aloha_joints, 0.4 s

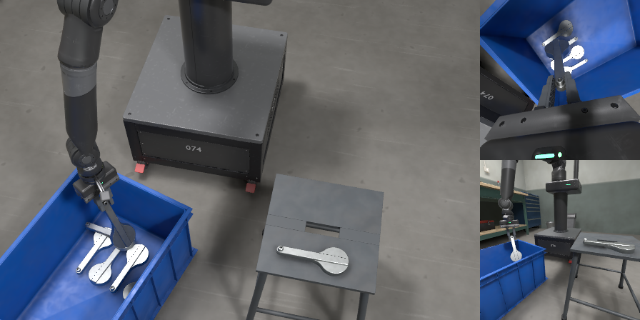R joints 17 89 -2 76 38 14 70, 601 -149 366, 9 10 -99, 84 -55 2, 20. Camera 1354 393 1787, -56 -12 -82, -21 98 0
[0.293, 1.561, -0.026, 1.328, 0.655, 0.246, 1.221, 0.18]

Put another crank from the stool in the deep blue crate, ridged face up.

[0.281, 1.852, -0.095, 0.952, 0.663, 0.339, 1.283, 0.10]
